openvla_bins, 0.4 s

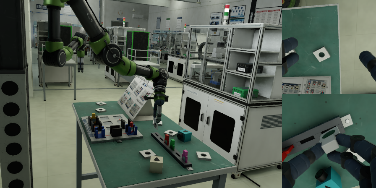R 89 135 1269, -7 97 24, -5 -24 97, 7, tips 0 -13 145, 12 18 146, -12 4 145. L -443 -184 1737, -7 97 24, -21 -25 95, 84, tips 0 52 146, 12 -50 147, -12 -50 147. Base. Camera 530, 7 -97 -24

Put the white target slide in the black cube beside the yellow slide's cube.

52 101 128 136 41 107 0 128 128 128 128 128 128 128 128 128 128 128 128 128 128 128 171 128 128 128 128 128 128 128 128 128 128 128 128
